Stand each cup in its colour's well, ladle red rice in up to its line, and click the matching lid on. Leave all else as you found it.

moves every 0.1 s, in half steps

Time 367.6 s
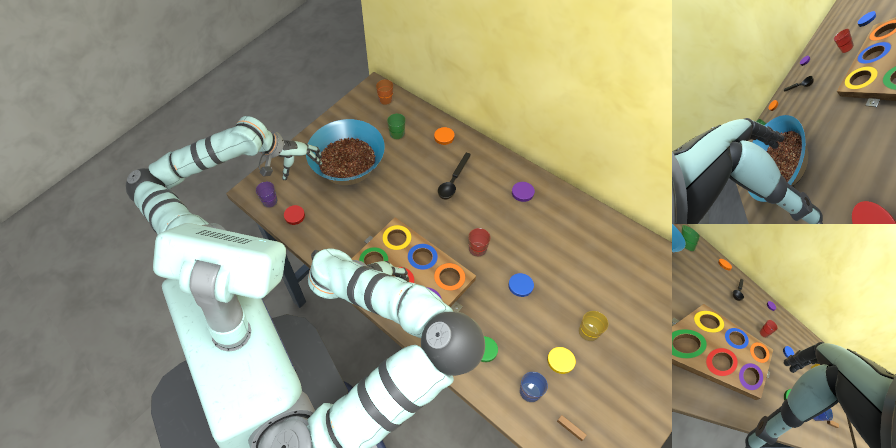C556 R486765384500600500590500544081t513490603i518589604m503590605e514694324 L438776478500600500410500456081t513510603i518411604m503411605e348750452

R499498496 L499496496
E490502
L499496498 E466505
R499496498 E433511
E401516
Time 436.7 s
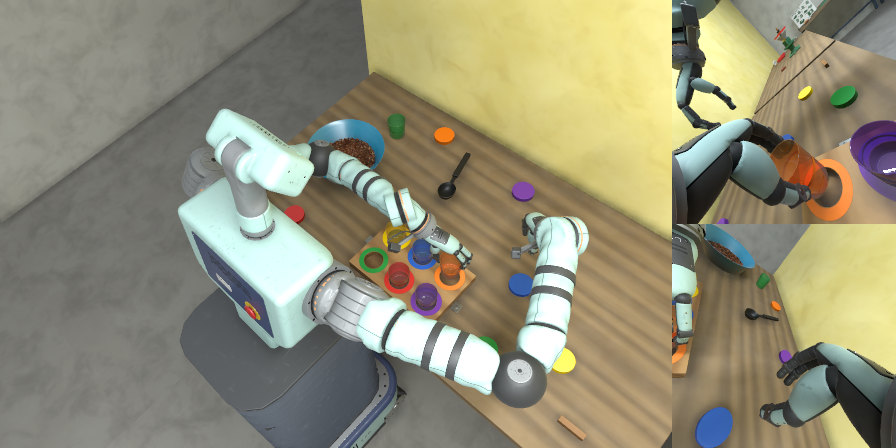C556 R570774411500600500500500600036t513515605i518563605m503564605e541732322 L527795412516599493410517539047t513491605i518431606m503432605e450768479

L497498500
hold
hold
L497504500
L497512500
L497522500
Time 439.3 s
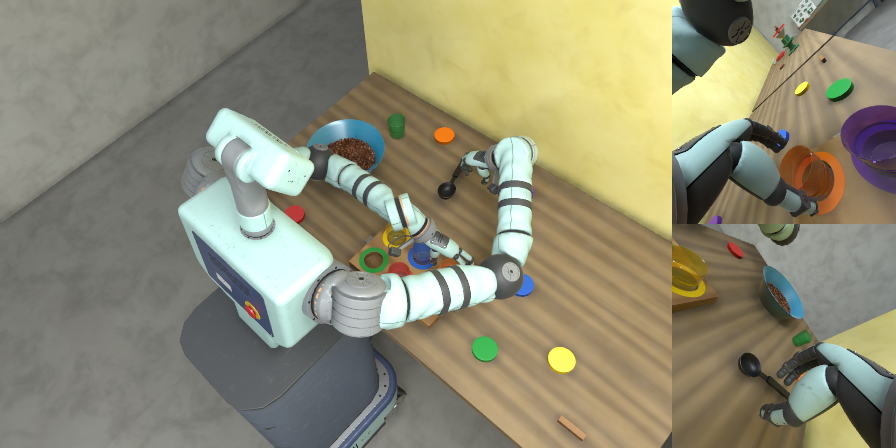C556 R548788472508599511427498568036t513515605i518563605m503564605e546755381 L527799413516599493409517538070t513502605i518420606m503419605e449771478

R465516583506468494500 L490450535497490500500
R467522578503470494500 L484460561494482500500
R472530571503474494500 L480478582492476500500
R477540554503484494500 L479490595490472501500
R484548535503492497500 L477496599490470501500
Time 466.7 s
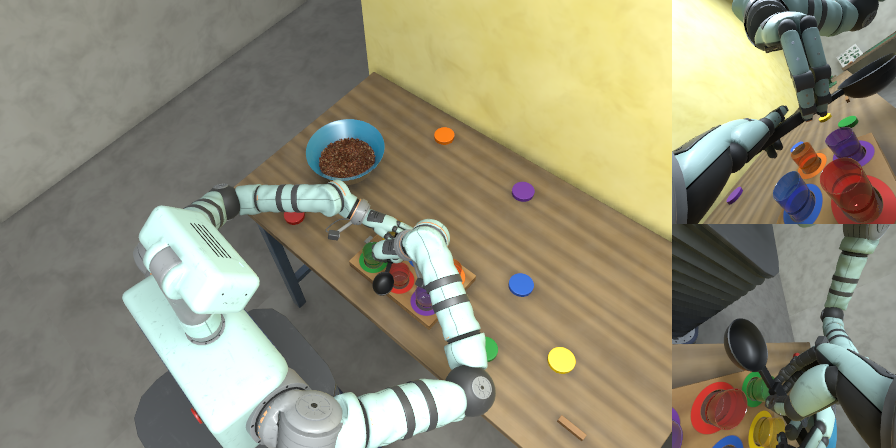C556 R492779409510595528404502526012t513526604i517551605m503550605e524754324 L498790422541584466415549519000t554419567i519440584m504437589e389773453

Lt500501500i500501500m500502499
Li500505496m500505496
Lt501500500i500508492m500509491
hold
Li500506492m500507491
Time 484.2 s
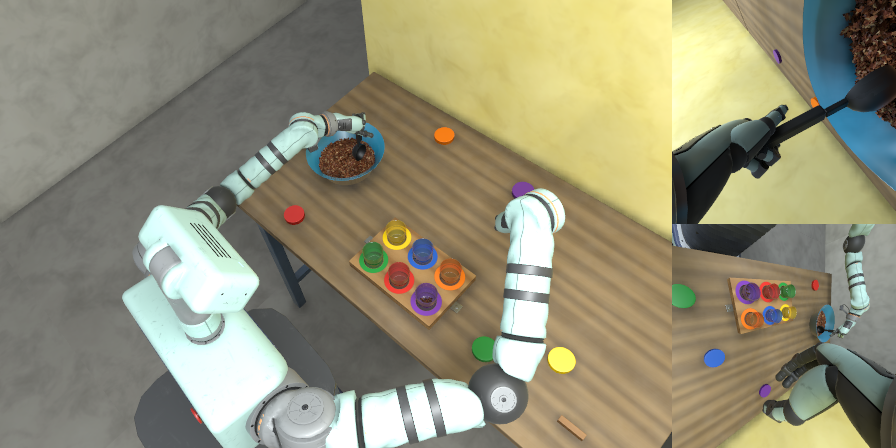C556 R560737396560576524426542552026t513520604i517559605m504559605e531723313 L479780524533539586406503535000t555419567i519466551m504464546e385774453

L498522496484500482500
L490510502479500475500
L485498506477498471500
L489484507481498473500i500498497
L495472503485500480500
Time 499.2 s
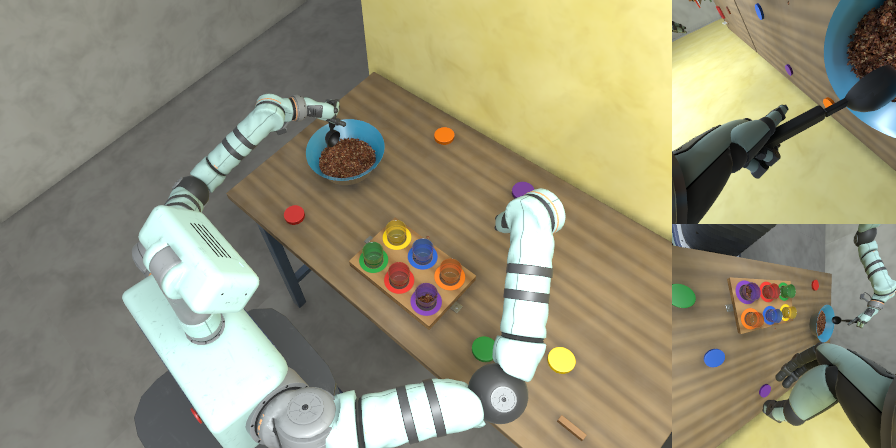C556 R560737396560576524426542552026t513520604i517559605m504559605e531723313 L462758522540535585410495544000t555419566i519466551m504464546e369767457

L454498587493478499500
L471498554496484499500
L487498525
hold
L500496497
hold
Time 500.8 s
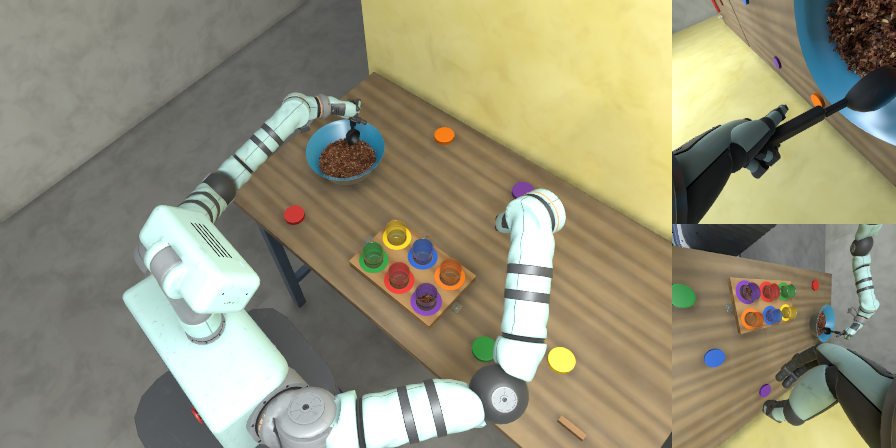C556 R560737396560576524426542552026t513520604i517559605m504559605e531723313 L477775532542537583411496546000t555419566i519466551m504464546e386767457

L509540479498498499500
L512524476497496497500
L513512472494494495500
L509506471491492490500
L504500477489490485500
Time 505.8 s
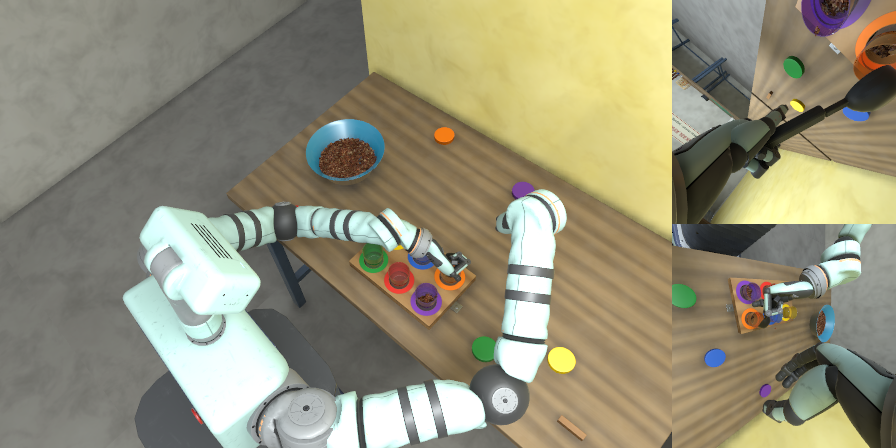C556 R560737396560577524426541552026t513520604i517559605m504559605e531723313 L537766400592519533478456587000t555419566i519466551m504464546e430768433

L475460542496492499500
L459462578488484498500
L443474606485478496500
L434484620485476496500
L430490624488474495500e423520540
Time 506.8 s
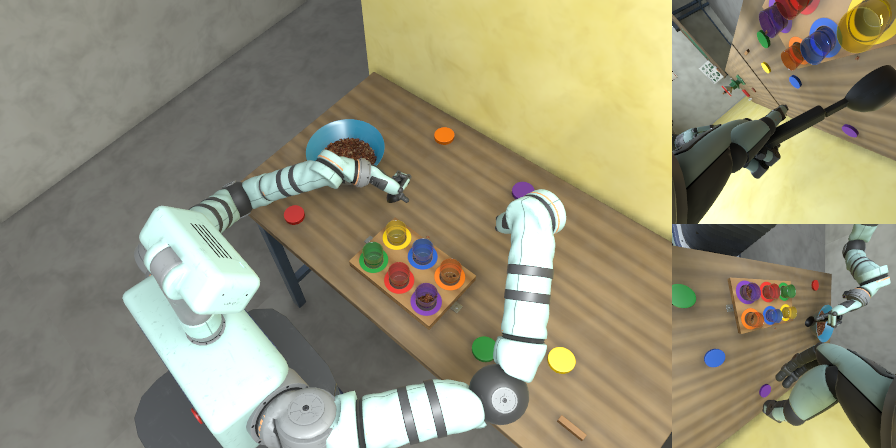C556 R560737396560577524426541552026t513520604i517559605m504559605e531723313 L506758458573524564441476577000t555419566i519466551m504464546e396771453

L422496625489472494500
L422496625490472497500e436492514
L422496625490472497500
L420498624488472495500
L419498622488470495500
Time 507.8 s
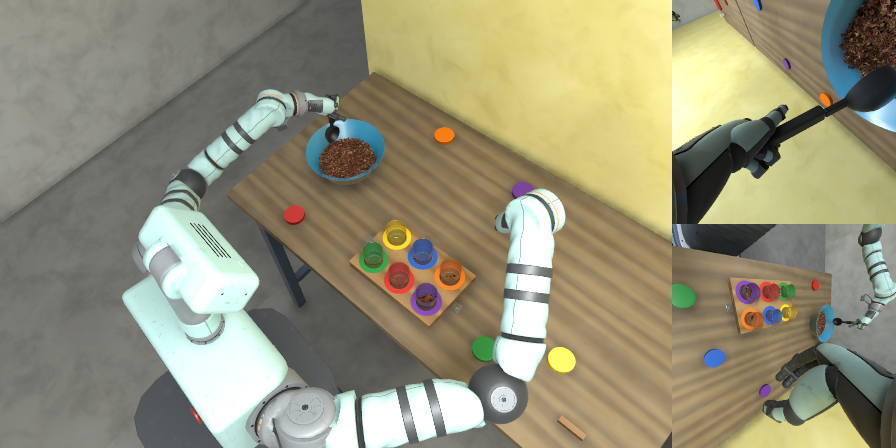C556 R560737396560576524426542552026t513520604i517559605m504559605e531723313 L462758526537536586409495541000t555419566i519466551m504464546e368762459

L463500550496486499500
L481496523
hold
hold
hold
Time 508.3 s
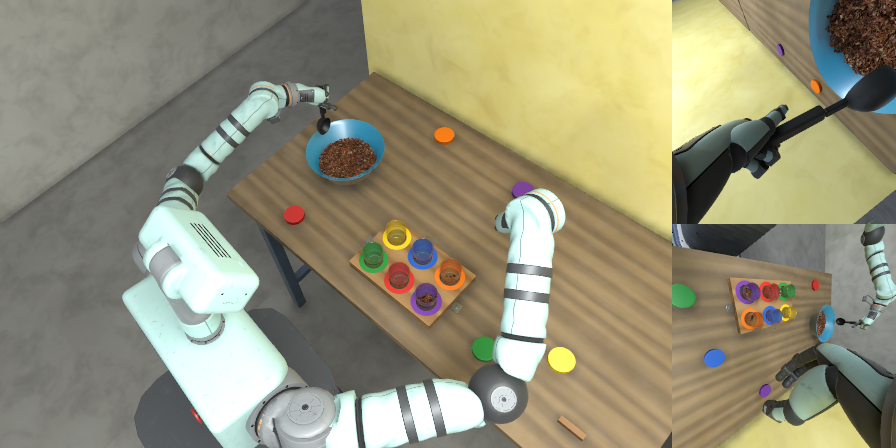C556 R560737396560576524426542552026t513520604i517559605m504559605e531723313 L456759533532537587407497535000t555419566i519466551m504464546e367760460

hold
hold
L520498498500498500500
L541500503500494500500
L557510506500492500500
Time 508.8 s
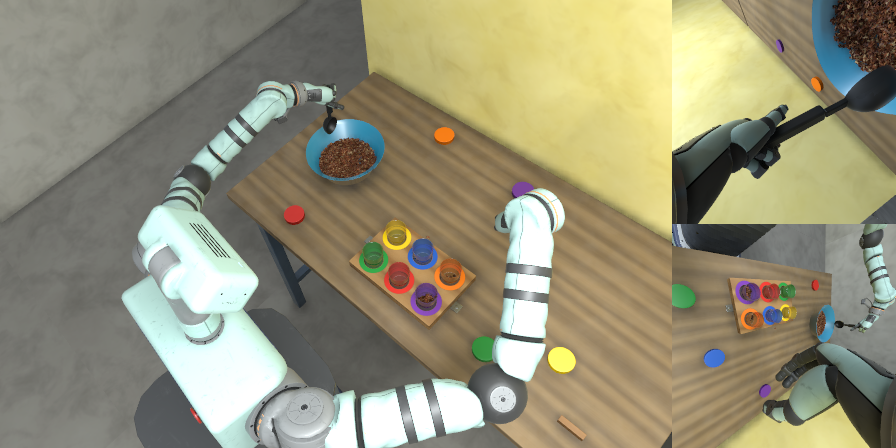C556 R560737396560576524426542552026t513520604i517559605m504559605e531723313 L462760534529537588406497533000t555419566i519466551m504464546e372760461

L563526506502494501500
L547546500502496501500
L525562495
L512566492
L509560489e518532481
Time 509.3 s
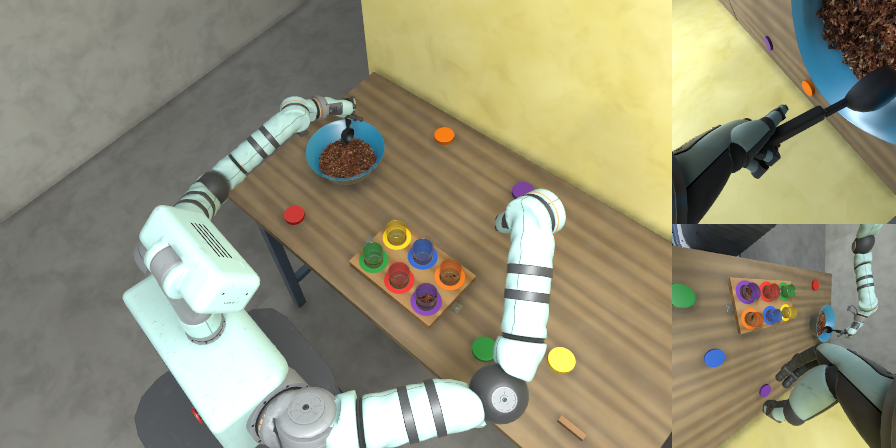C556 R560737396560576524426542552026t513520604i517559605m504559605e531723313 L472775534527537589405496530000t555419566i519466551m504464546e382766458

L516546484500502500500e518524484
L521532481498506499500
L525518476498512496500
L526508472495514493500
L521502471494512492500
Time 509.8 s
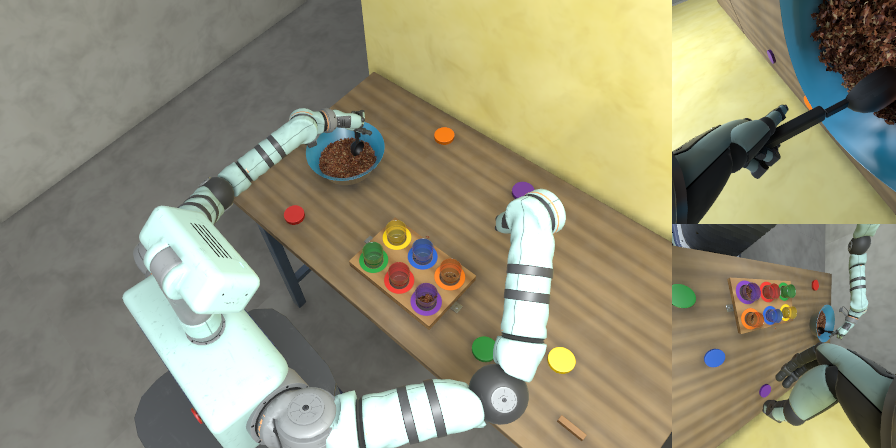C556 R560737396560576524426542552026t513520604i517559605m504559605e531723313 L479782529535538585408500538000t555419567i519466551m504464546e385769456

L516500469491508490500
L505498473487498484500
L493496481483492480500
L484494492479492475500
L480488502477494471500
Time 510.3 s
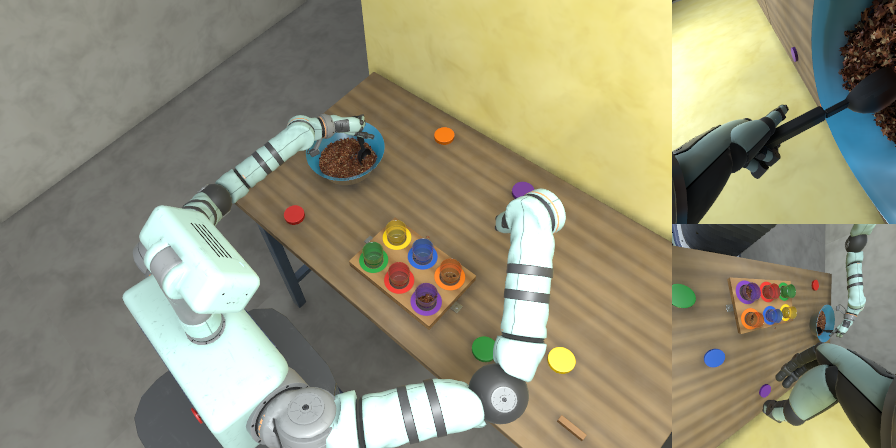C556 R560737396560577524426542552026t513520604i517559605m504559605e531723313 L478782524541544580409522534000t555420567i519466551m504464546e382773454

L487480503481498476500
L498468499487500484500
L502454494497500495500
L498442493502500501500
L483440499500500500500
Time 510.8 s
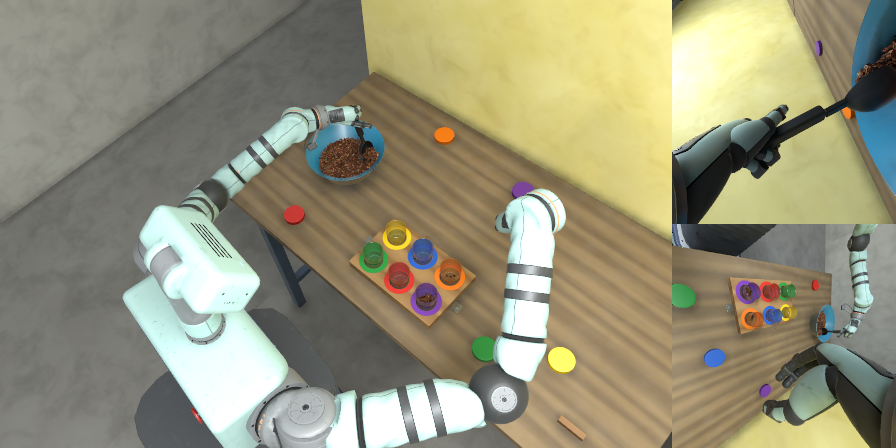C556 R560737396560577524426542552026t513520604i517559605m504559605e531723313 L477772524544546577411532532000t555419567i519466551m504464546e380771455

L468444510494500492500e485484508
L463458516483502480500e488490505
L471474513475504471500e494500501
L498490490473512473500e511514493
L529502462476522475500e530522486
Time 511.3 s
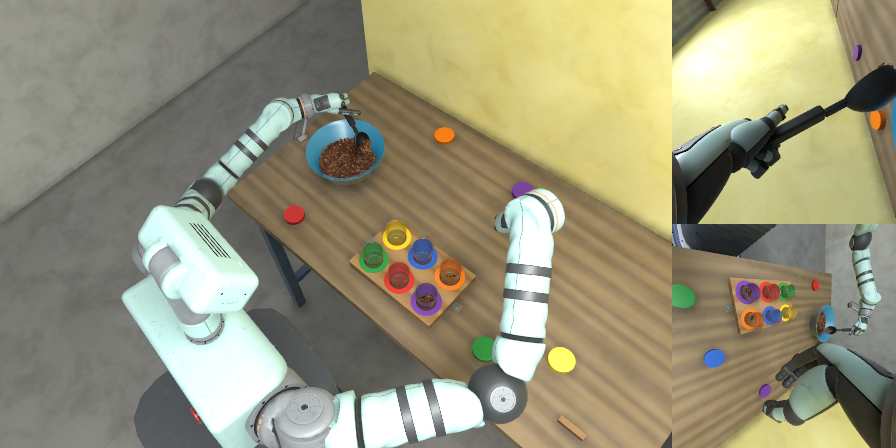C556 R560737396560576524426542552026t513520604i517559605m504559605e531723313 L473765525559550564421554529000t555419567i519466551m504464546e377770456

L556508432478530479500e544526482
L573510415482534485500
L582510404486536488500
L587508398491536492500
L590506395495536496500
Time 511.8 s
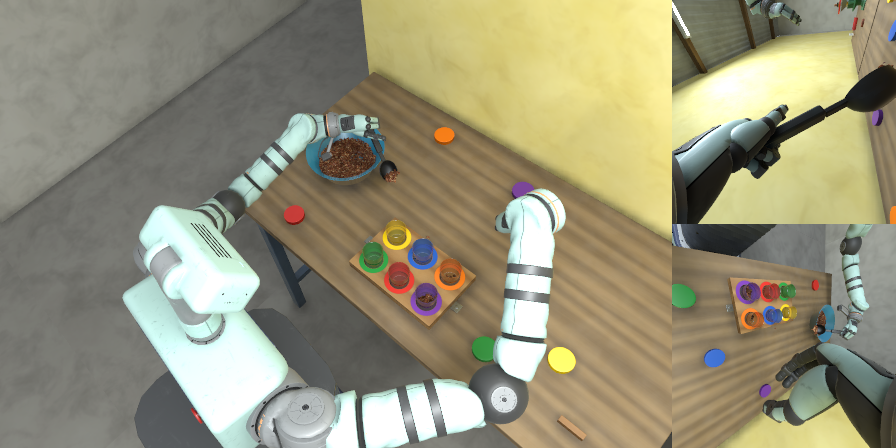C556 R560737396560576524426542552026t513520604i517559605m504559605e531723313 L495769500580549535440567543000t555419567i519466551m504464546e390776451

L591504394498534499500
L592502389500534500500
L592502387500536500500
L590502385500536500500
L589502384500534500500
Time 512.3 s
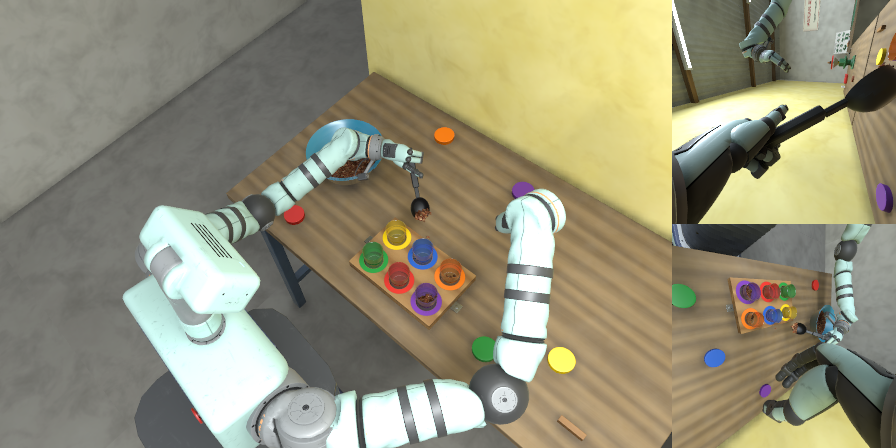C556 R560737396560577524426542552026t513520604i517559605m504559605e531723313 L521770469587548507458568560000t555419567i519466551m504464546e411774444

L590502382500534500500
L587502383500534500500
L572498388507528501500
L555496400518522500500e558458471
L528492422530514499500
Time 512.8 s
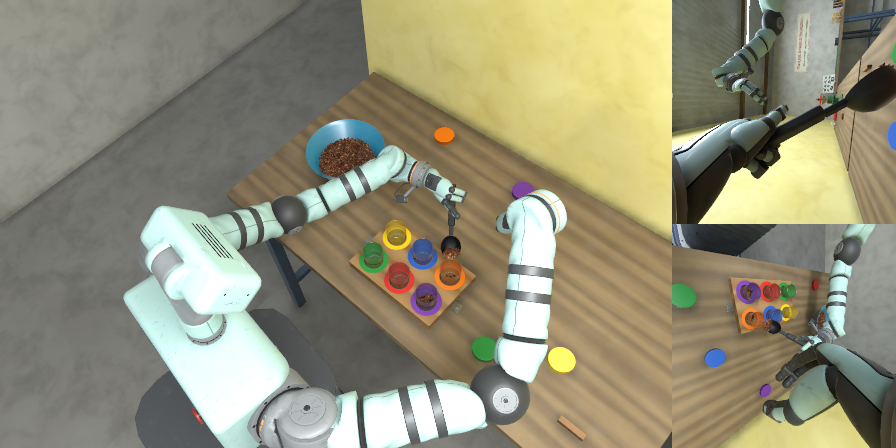C556 R560738396560577524426541552026t513520604i517559605m504559605e531723313 L542771438587549488476561575000t555419567i519466551m504464546e432764434

L506486440539506496500
L494482451542502493500
L489480457542500493500
L489480457541500495500
L490482455539500496500
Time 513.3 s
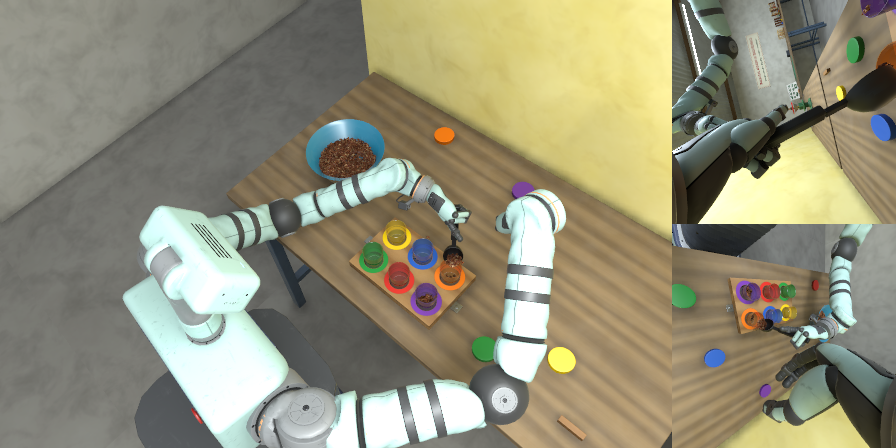C556 R560737396560577524426542552026t513520604i517559605m504559605e531723313 L541767426589545507479528594000t555419567i519466551m504464546e429768435

L492484454539500496500
L490486453539502494500
L490490453539502494500
L490494453541500495500
L491496451541500495500
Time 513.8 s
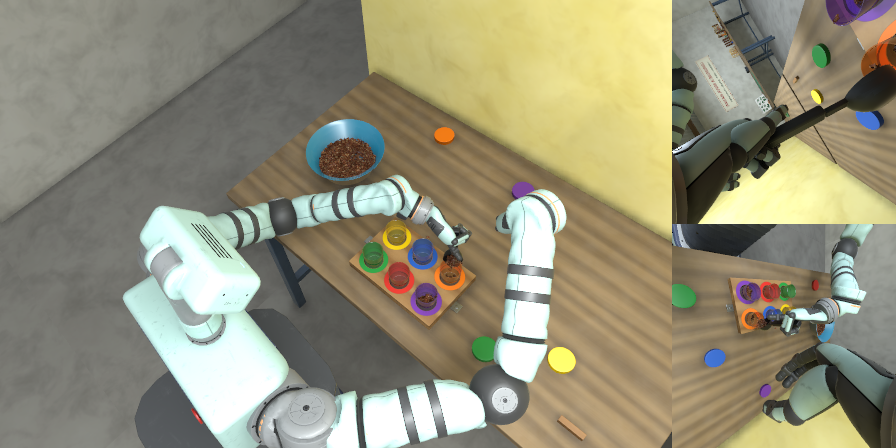C556 R560737396560577524426541552026t513520604i517559605m504559605e531723313 L539765413591535522479492597000t555419566i519466551m504464546e427768436

L490500450539502496500
L490506450539500496500
L490508453538500495500
L492504457535500495500e510498491
L491498467529500496500e512486502
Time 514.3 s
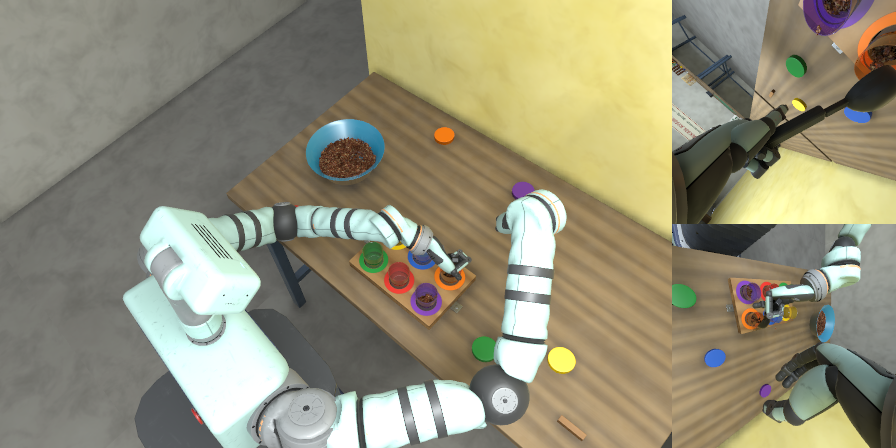C556 R560738396560577524426541552026t513520604i517559605m504559605e531723313 L538767401592521532478459589000t555419566i519466551m504464546e429769433

L487480497515498497500e501482514
L477462530501492498500
L461460572491486498500
L445470603484480497500
L437480619485476496500
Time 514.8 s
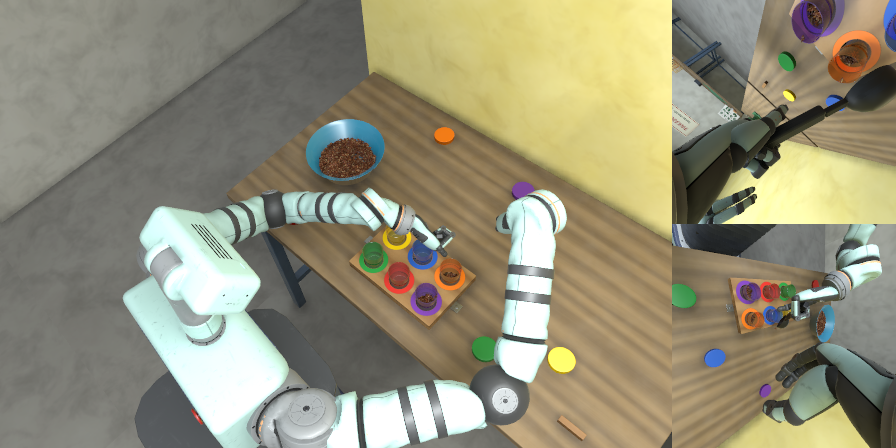C556 R560738396560577524426541552026t513520604i517559605m504559605e531723313 L528759418588520543467462586000t555419566i519466551m504464546e423767441

L432488625487472494500e424520541
L428492627488472495500e419522534
L425494628488472495500
L425494628488470495500
L423494626488470495500
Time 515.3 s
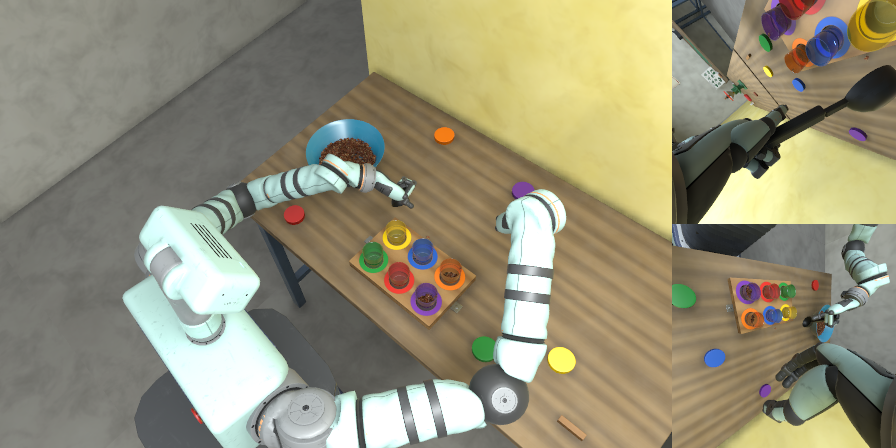C556 R560737396560577524426541552026t513520604i517559605m504559605e531723313 L509758453575523562443474578000t555419566i519466551m504464546e401770452

L422496628488472495500e425500521
L422496628488472495500e429498516
L421496627488472495500e432494513
L421496627488470495500
L419496625488470495500
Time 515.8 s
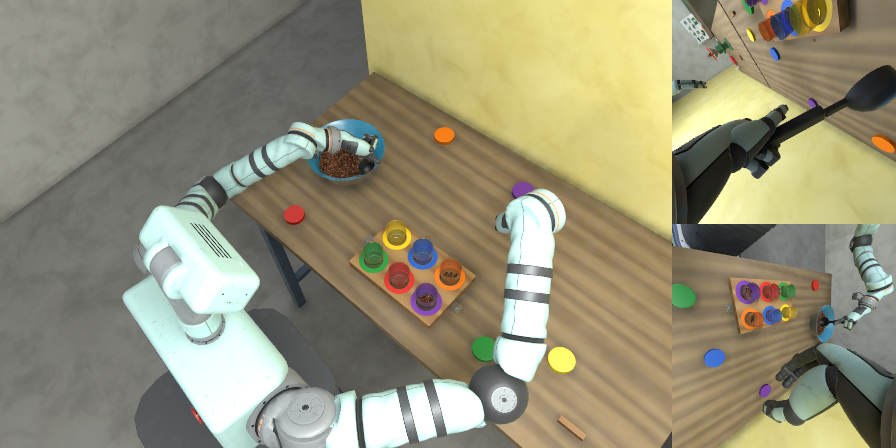C556 R560737396560577524426542552026t513520604i517559605m504559605e531723313 L487758489558528576424485563000t555419566i519466551m504464546e380768457

L418498624490472497500
L418500624491472495500e459486505
L416498623489470494500e469488503
L418500617488472495500e476482506
L425498606490474497500e485480508
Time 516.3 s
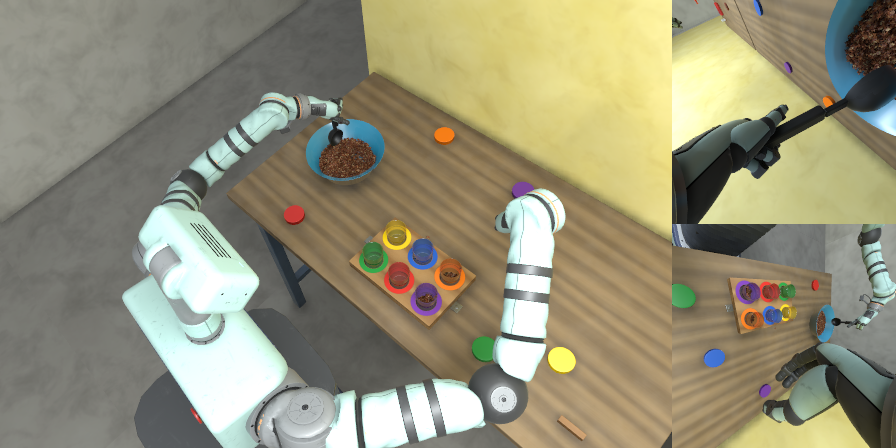C556 R560737396560576524426542552026t513520604i517559605m504559605e531723313 L464759523539535585410495543000t555419566i519466551m504464546e368763459

L442498579494480498500
L463498550496488499500
L481498523497492500500
hold
hold
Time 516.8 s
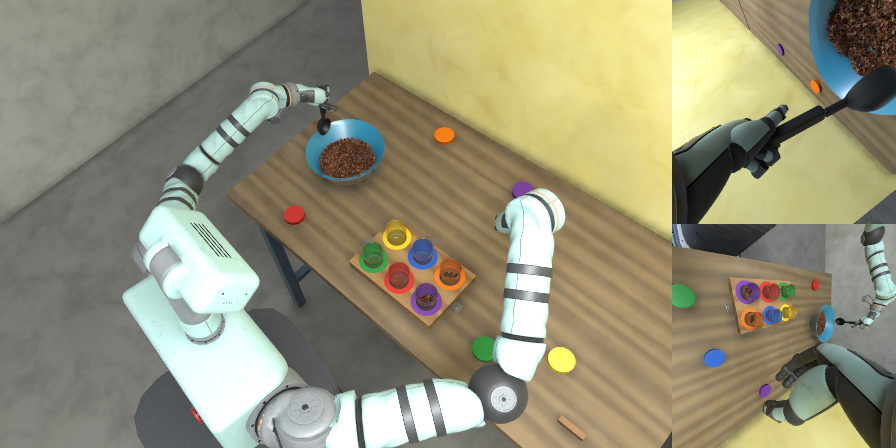C556 R560737396560576524426542552026t513520604i517559605m504559605e531723313 L456759533531538587406497535000t555419566i519466551m504464546e367760460

L501496496
hold
hold
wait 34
L520496504501506498500
L541498510501514498500
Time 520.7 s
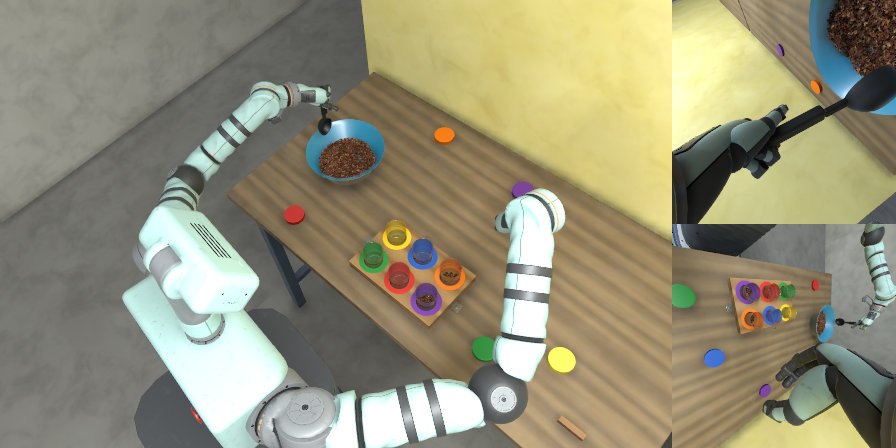C556 R560737396560576524426542552026t513520604i517559605m504559605e531723313 L458759534533537587407497537000t555419566i519466551m504464546e369760461

L557512513500518500500
L562528513502518501500
L545548506502512501500
L523564498502506501500
L510566491502502501500
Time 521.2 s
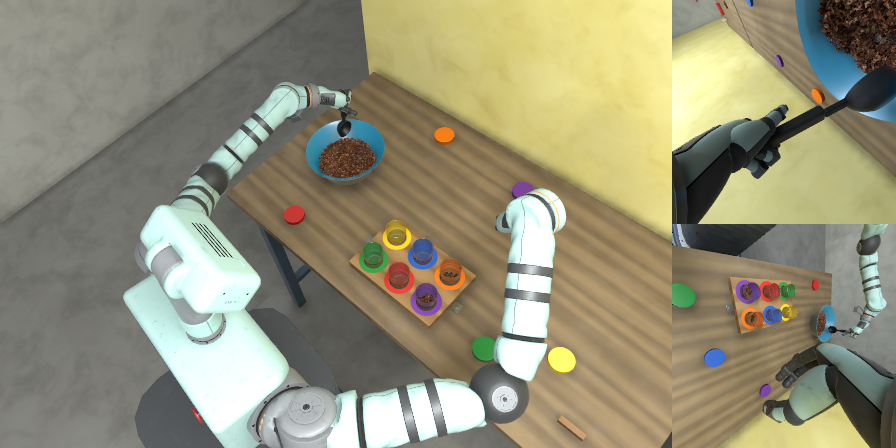C556 R560738396560577524426542552026t513520604i517559605m504559605e531723313 L472770536544537582413496548000t555419566i519466551m504464546e383762461

L510556485
L515542482
L521530478500498500500
L523516472498494499500
L523506467497494497500
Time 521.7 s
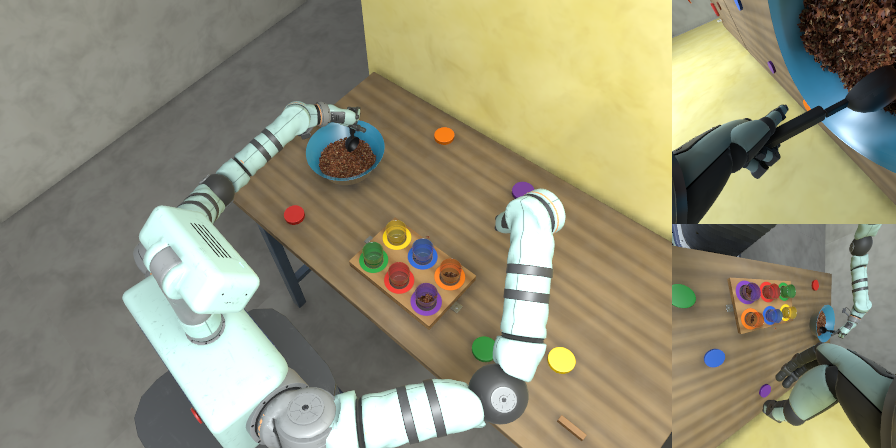C556 R560737396560577524426542552026t513520604i517559605m504559605e531723313 L477781532542537583412496547000t555419567i519466551m504464546e385767457

L520498467495494493500
L514496467492492491500
L507498472489490488500
L501498477484488484500
L492496488480490478500
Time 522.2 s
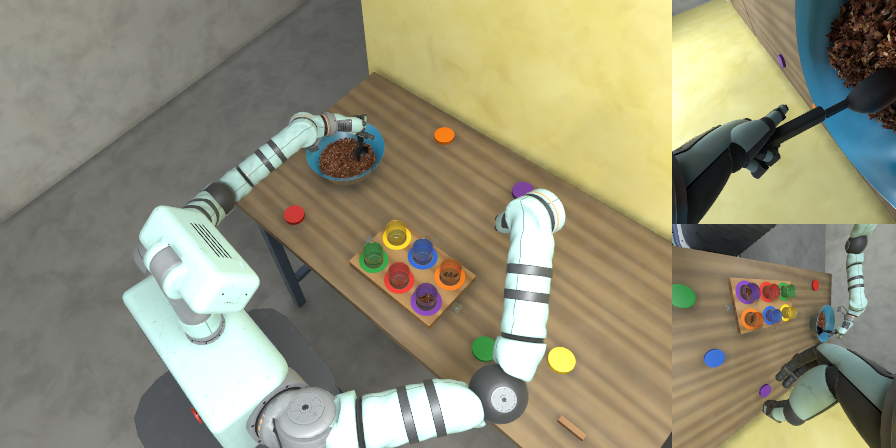C556 R560737396560576524426542552026t513520604i517559605m504559605e531723313 L480782525539541583408508539000t555420567i519466551m504464546e384772454

L485492496478492474500
L483484502479494475500
L487476503484498479500
L496462499490500487500
L499452494
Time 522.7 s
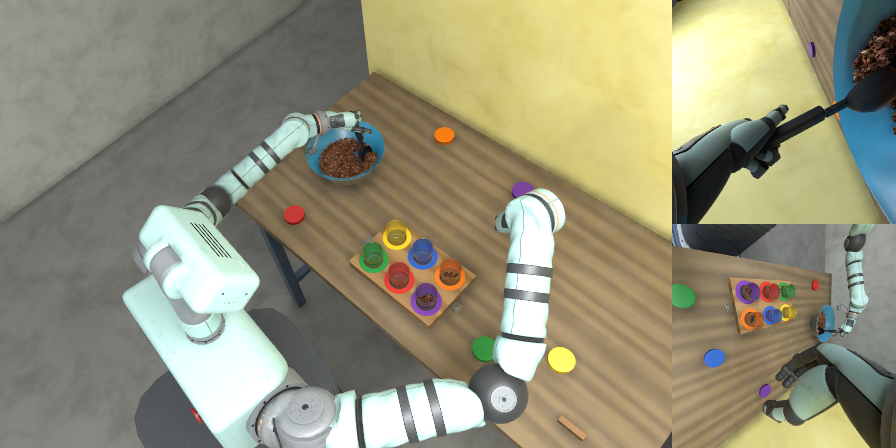C556 R560737396560577524426542552026t513520604i517559605m504559605e531723313 L477778525544546577411531532000t555420567i519466551m504464546e381774453

L491444498497500497500e502488507
L481444505495500496500
L473452511490500487500
L470464511482504477500
L486478498476510475500
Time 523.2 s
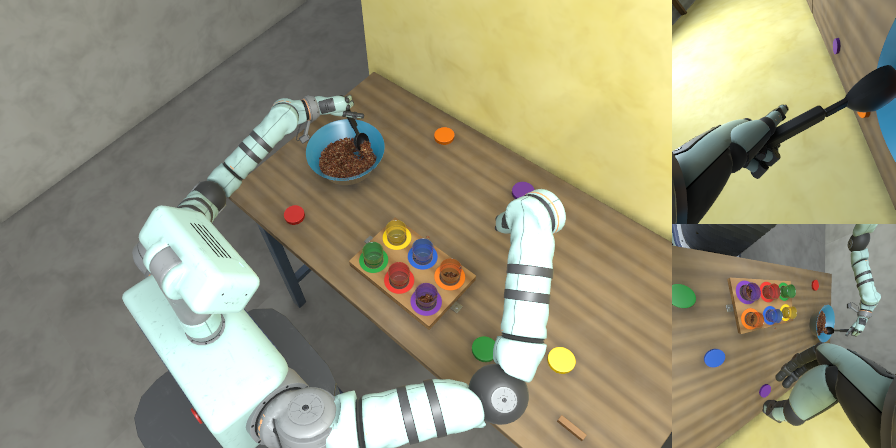C556 R560737396560577524426542552026t513520604i517559605m504559605e531723313 L472766526550548572415543530000t555419567i519466551m504464546e378770455

L509492479475516474500
L539502450475524477500
L561508426480530481500
L577510411484534484500
L585510401488536490500
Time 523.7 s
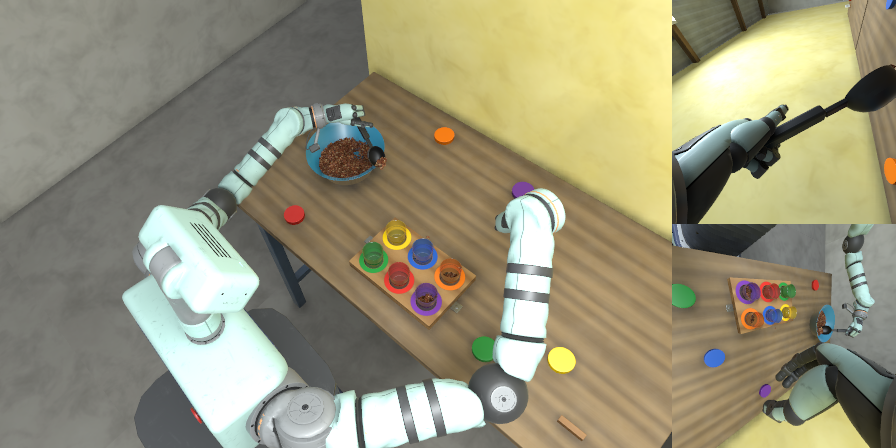C556 R560737396560577524426542552026t513520604i517559605m504559605e531723313 L485767511573549547433565537000t555420567i519466551m504464546e387775451

L587508398492536494500
L591504394497536497500
L592502389498536499500
L592502387500536500500
L592502387500536500500
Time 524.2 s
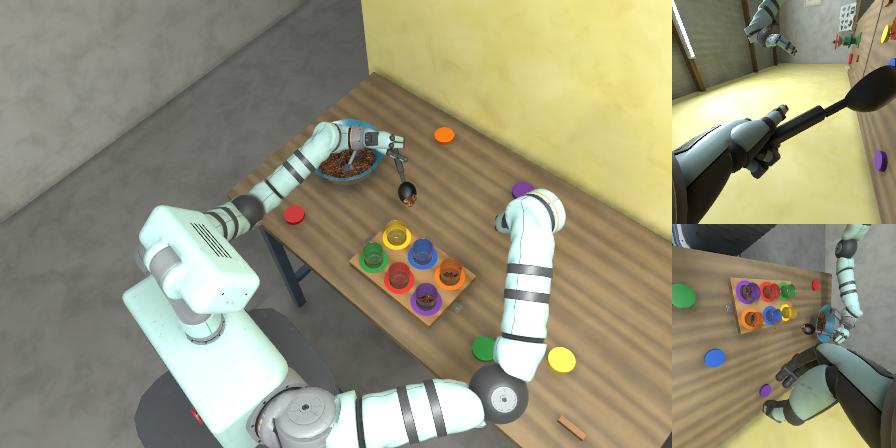C556 R560737396560576524426542552026t513520604i517559605m504559605e531723313 L511769481586548518451568554000t555420567i519466551m504464546e405776445

L590502385499534502500
L591502381500534500500
L589502381503534500500
L576500387507530501500
L560498397514524502500
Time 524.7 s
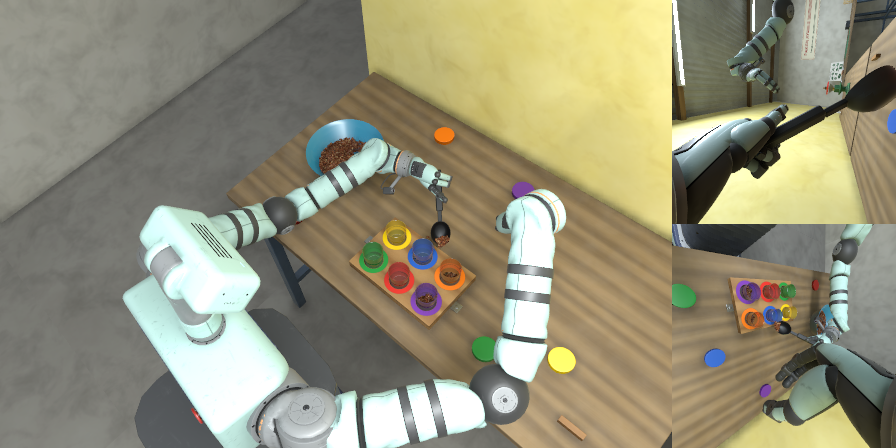C556 R560738396560577524426542552026t513520604i517559605m504559605e531723313 L536771449587548492470567568000t555420567i519466551m504464546e428767436

L539494413524518499500
L519488430534510497500e513492490
L503484443539504496500e494506501
L493482452542502496500e488514505
L489480454542502493500e485510511
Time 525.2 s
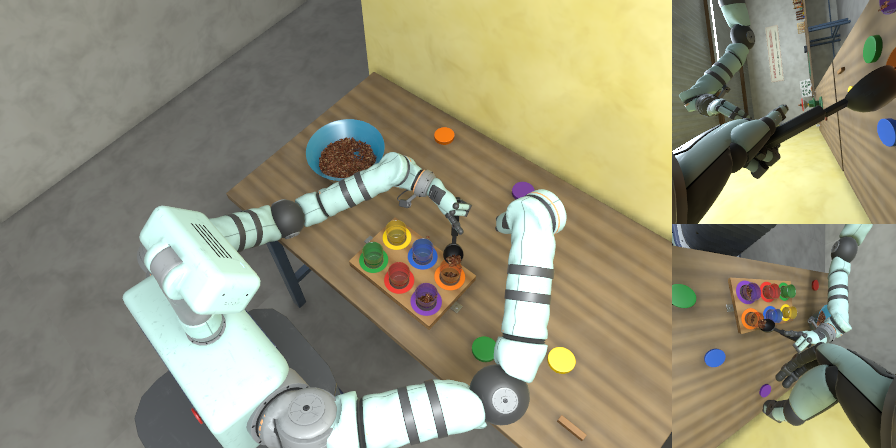C556 R560737396560577524426541552026t513520604i517559605m504559605e531723313 L542769430588548500478541588000t555420567i519466551m504464546e430767433

L490482455542500493500e486502514
L492482454541500495500
L490486453541502495500
L490490453539502494500
L490492453539500494500
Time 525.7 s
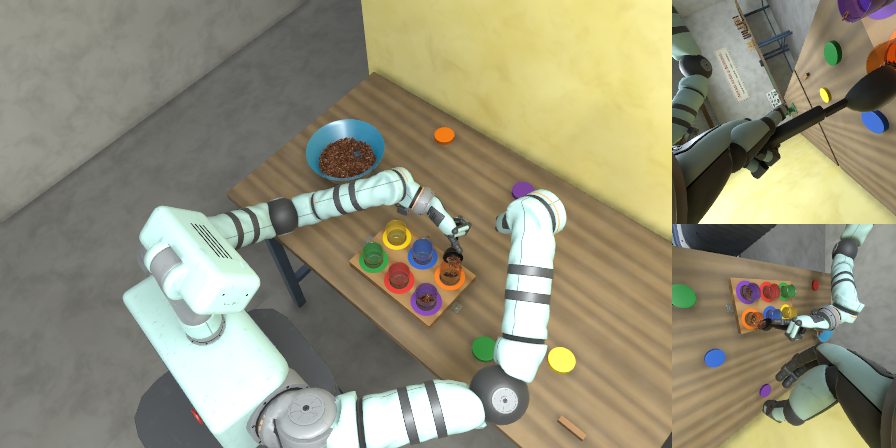C556 R560738396560577524426541552026t513520604i517559605m504559605e531723313 L540765418590539517480505598000t555419567i519466551m504464546e427768436

L490494453539500496500e503492505
L488498451539500496500e507492501
L490504450541502495500
L491508451541502495500
L492504457535500495500
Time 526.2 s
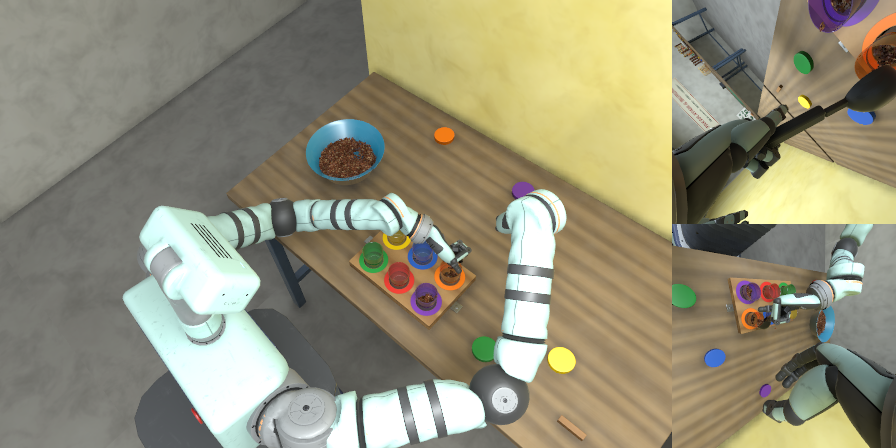C556 R560737396560577524426541552026t513520604i517559605m504559605e531723313 L538766405592526529479469593000t555419566i519466551m504464546e429768434

L491496467529498496500e511496493
L486482491517496498500
L477468525504494498500
L463464563494488498500
L449470593487480497500
